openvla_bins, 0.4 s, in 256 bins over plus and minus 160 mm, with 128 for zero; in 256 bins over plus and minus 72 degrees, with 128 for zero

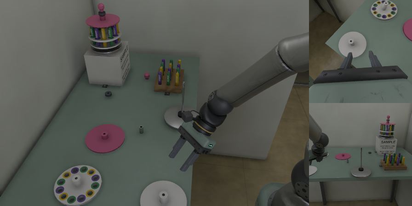R 75 179 846, -53 81 23, -52 -53 67, 51. Base. Camera 767, -2 -78 -62

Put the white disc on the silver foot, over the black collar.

96 168 93 128 113 117 117 128 128 128
